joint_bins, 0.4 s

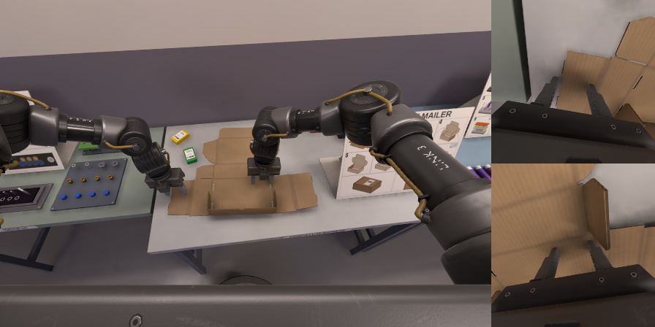R joints 81 3 -117 75 -61 -2 -17, 521 -62 15, 0 0 -100, 2 -100 0, 55. L joints 84 34 -123 101 -51 -9 -24, 471 255 21, 1 -8 -100, 3 -100 8, 55. Torso joints 852. Base. Head 0 54. Camera 120 0 688, 58 0 -81, 0 -100 0

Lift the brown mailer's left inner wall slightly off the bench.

128 128 128 127 128 129 127 127 125 124 128 123 131 128 128 128 127 128 128 128 128 128
